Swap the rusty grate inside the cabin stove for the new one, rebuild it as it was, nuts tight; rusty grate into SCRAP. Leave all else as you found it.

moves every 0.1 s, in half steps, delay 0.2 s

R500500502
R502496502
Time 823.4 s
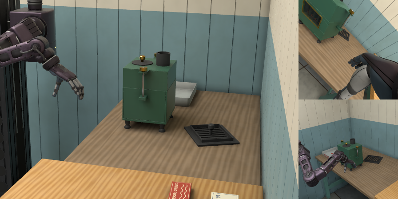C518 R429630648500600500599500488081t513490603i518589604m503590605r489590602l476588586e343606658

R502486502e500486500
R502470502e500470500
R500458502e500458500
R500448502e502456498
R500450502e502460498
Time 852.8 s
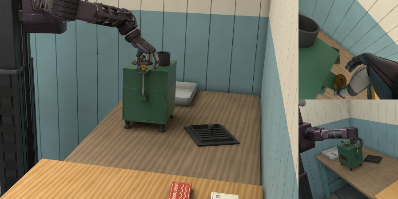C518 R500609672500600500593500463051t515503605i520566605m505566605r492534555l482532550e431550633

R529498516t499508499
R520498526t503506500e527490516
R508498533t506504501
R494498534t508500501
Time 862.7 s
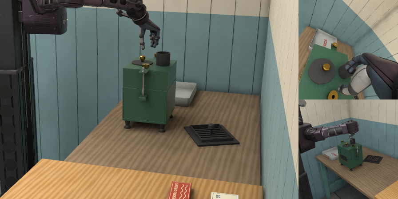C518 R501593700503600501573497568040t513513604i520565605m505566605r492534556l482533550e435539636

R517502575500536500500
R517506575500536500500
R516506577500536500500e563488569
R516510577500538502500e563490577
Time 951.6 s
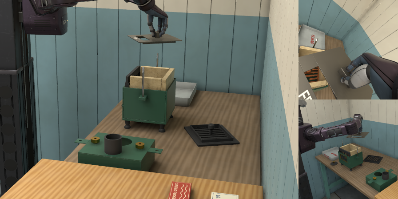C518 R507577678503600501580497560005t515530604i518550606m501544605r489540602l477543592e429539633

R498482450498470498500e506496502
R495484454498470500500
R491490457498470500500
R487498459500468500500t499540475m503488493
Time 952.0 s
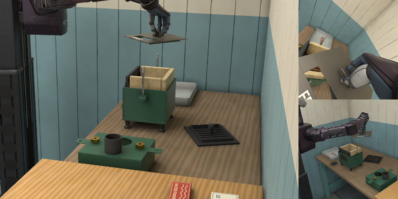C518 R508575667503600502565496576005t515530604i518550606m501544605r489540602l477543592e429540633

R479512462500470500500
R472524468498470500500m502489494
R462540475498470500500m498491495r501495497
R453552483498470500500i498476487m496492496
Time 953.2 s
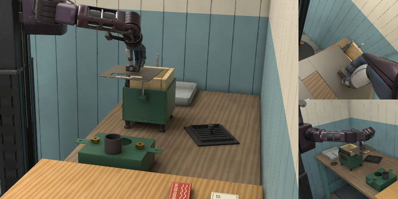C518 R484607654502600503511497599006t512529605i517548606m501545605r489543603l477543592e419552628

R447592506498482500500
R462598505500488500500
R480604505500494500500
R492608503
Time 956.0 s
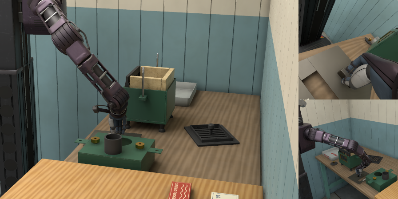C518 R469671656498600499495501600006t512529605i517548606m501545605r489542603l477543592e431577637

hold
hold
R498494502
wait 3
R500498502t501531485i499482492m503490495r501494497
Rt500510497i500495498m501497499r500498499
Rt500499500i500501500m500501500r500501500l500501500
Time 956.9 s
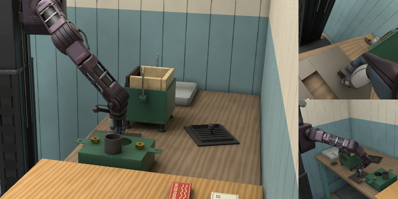C518 R469671656497600499495501600006t512529605i517548606m501545605r489542603l477543592e431577637

Rt500497500i500504500m499504500r500504500l500504500
Rt499496500i500505500m499506500r500506500l499506500
Rt500490499i500513499m500514500r500517500l500516500
Rt500492499i500509499m501511500r500514500
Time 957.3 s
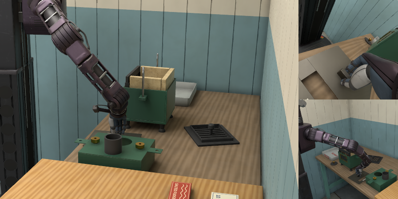C518 R469671656497600499495501600012t512525605i518551606m501548605r489545603l477545592e431577637

Rt501496499i500505499m502507500r501509499
Rm502502500r501503499l501505500
Rt500501500i500499500l500503500
R498496502m501500500r500501500
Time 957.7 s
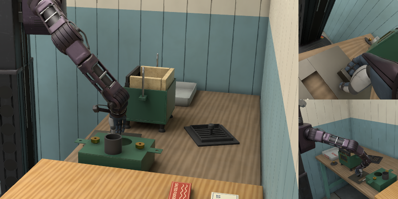C518 R469671656497600498495501600030t512518604i518560605m502559605r489559602l477559592e431577637

R498486502
R500476502t500501500
R500470502
R498472502
R498482502
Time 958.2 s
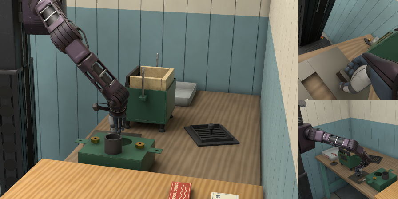C518 R469668656498600498495501600029t512518604i518559605m503560605r490560602l477562592e430575636

hold
hold
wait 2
R500500502
R502500502
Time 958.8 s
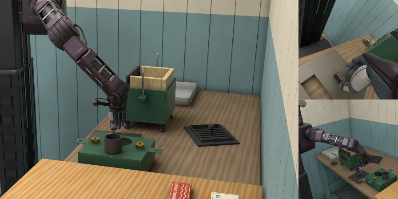C518 R469665656497600498495501600028t512519604i518559605m503560605r490560602l477562592e429573635

hold
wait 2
R500478500
R500454502
R502424506
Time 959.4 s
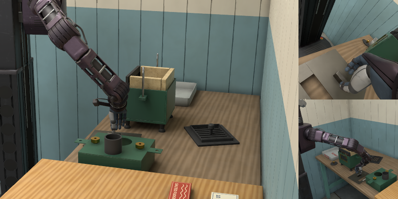C518 R469665656497600498495501600028t512519604i518559605m503560605r490560602l477562592e429573635

R505406512502500500500t500499500i500501500m500501500r500501500l500501500
R511396521502500502500e475450482
R516394531504502504500e481456487
R521398544504502504500e494466494
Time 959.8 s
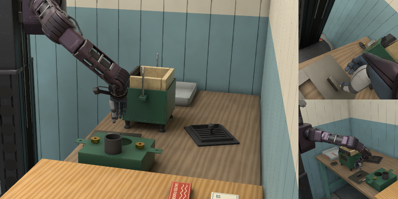C518 R470654656498600498495502600028t512519604i518559605m503560605r490560602l477562592e424566631

R524406552506502504500e502474498
R530412560506502506500
R533420567508502507500
R539424573508502507500
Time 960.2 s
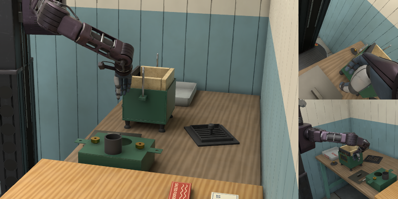C518 R474631664495600501496499600030t512518604i518560605m503561605r490561602l477563592e422558629

R541430577507504509500
R542436583507504509500
R544446585507504509500e560484530
R548460590510504507500e568486537
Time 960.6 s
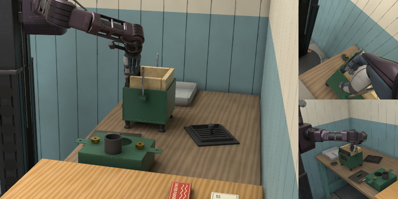C518 R481615678490599506498494600030t512518604i518560605m503561605r490561602l477563592e429554632

R551472594510504507500e571492547
R551488596509504509500e572504553
R553498596509504509500e574510561
R553512596509504509500
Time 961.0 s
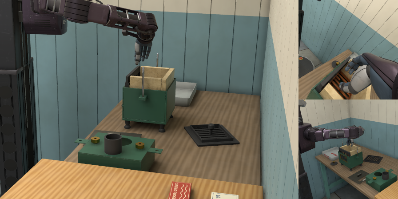C518 R491606696485598512501488599030t512518604i518560605m503561605r490561602l477563592e443552640

R553520594510504507500
R552524590508504507500
R548524584508504507500
R535524565506504504500
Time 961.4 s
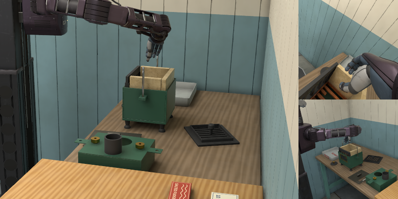C518 R501607714479596518504483598030t512518604i518560605m503561605r490561602l477563592e457555653

R519522541504502502500
R507512519
hold
hold
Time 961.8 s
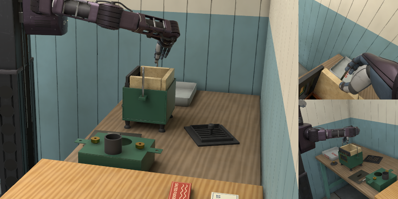C518 R509612729475594523507479597030t512518604i518560605m503561605r490561602l477563592e465561666

hold
hold
R496516502
R492532501
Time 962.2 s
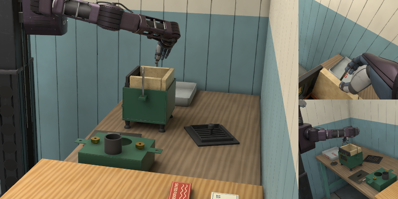C518 R510613730475594523507478597030t512518604i518560605m503561605r490561602l477563592e466562667

R492544501
R496544502
R498540502
R498534502
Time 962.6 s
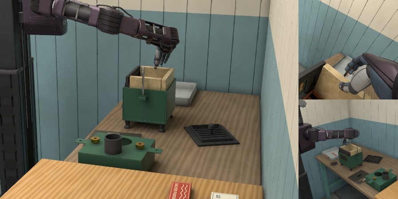C518 R509620730475594523507478597030t512518604i518560605m503561605r490561602l477563592e465565667

R498518502
hold
hold
Rt500505500i500496500m500496500r500495500l500496500
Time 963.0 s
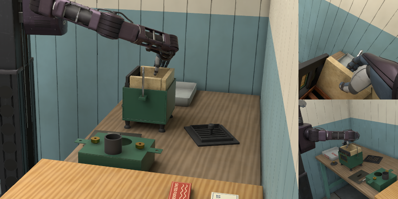C518 R509625730475594523507478597030t512518604i518560605m503561605r490561602l477563592e465570669

hold
R498500502i500496500m500496500r500495500l500496500
Rt500504500i500496500m500496500r500495500l500495500
Ri500496500m500496500r500495500l500495500
Rt500503500i500496500m500496500r500495500l500494500
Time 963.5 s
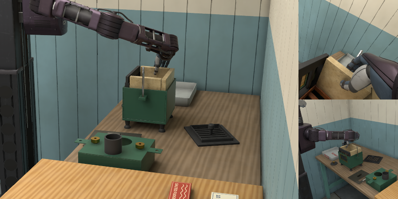C518 R509625730475594523507478597022t512523604i518557605m503557605r490556602l477559592e465570669

Rt500498500i500501500m500495500r500495500l501494500
Rt500498500r500495500l501494500
Rm500495500r500495500l500494500
Rt501510498i500494499m501499499r500499500l500499500
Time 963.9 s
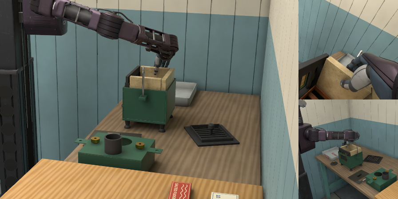C518 R509626730475594523507478597017t512524605i518555605m503552605r489550602l477552592e465570669

Rt502521493i499489497m501497498
Rt503528489i499486495m501495497r500499499
Rt502525490m500493497r501496498
Ri500486495m500492496r501494498
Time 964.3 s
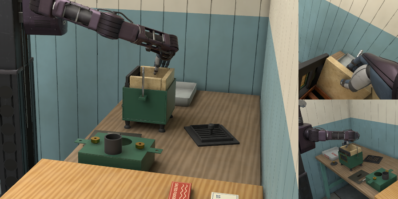C518 R509626730475594523507478597014t513526604i517553605m504551605r489549603l477549592e465570669

Rr501495498
hold
Rm500493497
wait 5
R496496502
hold
hold
hold
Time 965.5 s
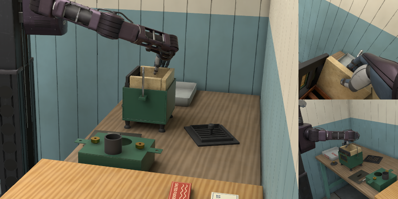C518 R509626730475594523507478597013t513526604i518553605m503550605r490548602l477549592e465570669

hold
Re496516500
Re492528499
R498498502t500524490e490530499
R498490502e492520497
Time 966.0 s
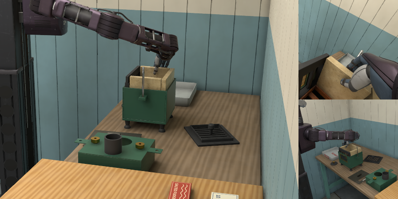C518 R509626730475594523507478597013t513526604i518553605m503550605r490548602l477549592e465571668

R498470502
R500442502
R500408502
R498390502
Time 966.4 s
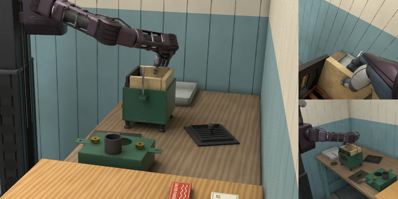C518 R509624730475594523507478597013t513526604i518553605m503550605r490548602l477549592e463574668

R498382502
R498382504e505444490
R500380504e504438494
R497384508500504500500e504440496
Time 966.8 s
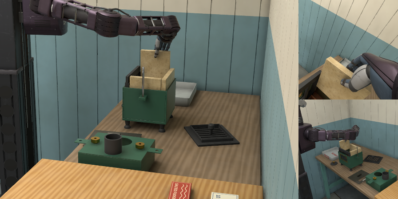C518 R509607730475594523507478597013t513526604i518553605m503550605r490548602l477549592e463566664

R490388521500508500500e500444494
R483404541500514500500e496452496
R477430569500524500500e496466498
R472462588500534500500e498474500
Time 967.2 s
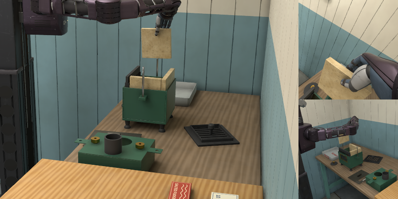C518 R509582731476594524510478597013t513526604i518552605m503550605r490548602l477549592e464554663

R467494598502538500500e502480504
R467516598502538500500e505474512
R467534594500540500500e509470521
R468546586500540500500e512462531
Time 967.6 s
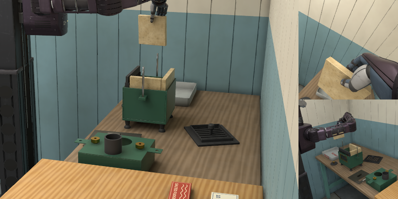C518 R504573747481594528530478593013t513526604i518552605m503550605r490548602l477549592e464547663

R468554578502538498500
R467562570500536498500
R467574562500534500500
R470582558500534500500
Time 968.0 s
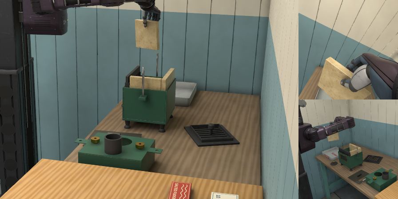C518 R498582765489594532554479582013t513526604i518552605m503550605r490548602l477549592e466540670

R472590554502536498500
R474592550502536498500
R472596548502536498500
R470596548500536498500
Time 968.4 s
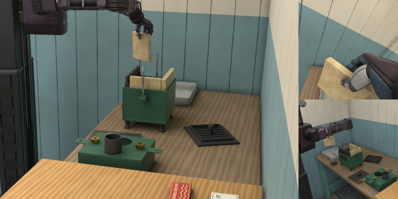C518 R492599776497594533571479567013t513526604i518552605m503550605r490548602l477549592e471550680

R470598548500536500500e487610575
R472600548500536500500e478602579
R473598546500536500500e472590580
R473590540498532498500e467580574
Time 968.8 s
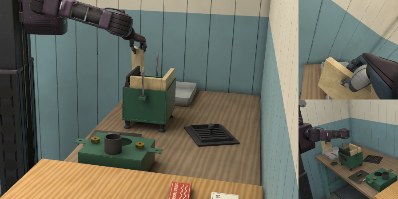C518 R488616785505594534584478550013t513526604i518552605m503550605r490548602l477549592e471574693

R480574529498522500500e468560554
R487552515498512500500e478538530
R494526504e489516511
Re496506504
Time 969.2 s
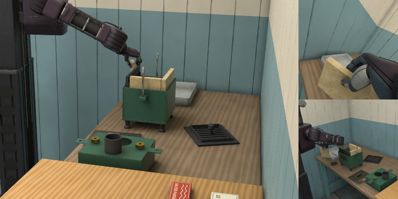C518 R483637794512594532593478529013t513526604i518552605m503550605r490548602l477549592e465590707

hold
hold
hold
hold
